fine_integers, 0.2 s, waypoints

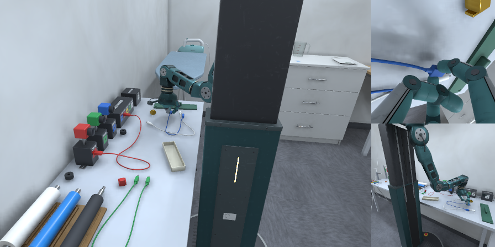R 361 305 33, 50 -6 -86, 85 -12 50, 24, tips 0 30 107, 14 8 152, -14 8 152. Base. Camera -884 119 596, 89 7 -45, 10 -99 4
36099,30466,3348,20447,17768,4941,2445,0,2970,10689,1392,803,15223,-1368,790,15225,0,0,0

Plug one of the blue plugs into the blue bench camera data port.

34195,31867,7474,19719,18559,6290,927,0,2970,10765,-429,-251,14108,501,-292,14049,-1,1,0
